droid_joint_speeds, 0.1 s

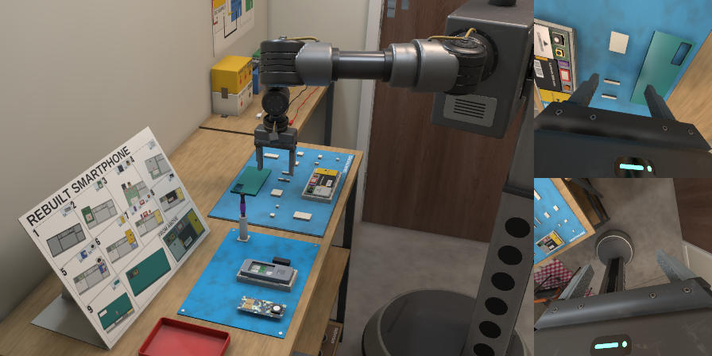R joints 169 17 -147 126 -31 49 -173, 375 -204 1234, 0 0 -100, 0 -100 0, 110. L joints 94 37 -115 101 -67 -1 77, 511 284 876, 0 0 -100, 97 24 -1, 80. Torso joints 757. Camera -197 1481 1644, 45 -74 -50, -85 -53 0

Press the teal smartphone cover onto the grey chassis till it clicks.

[0.01, 0.01, 0.00, 0.01, 0.00, 0.00, 0.00, 0.00, -0.07, -0.14, -0.04, -0.78, 0.06, 0.26, -0.58, 0.27, 0.000]
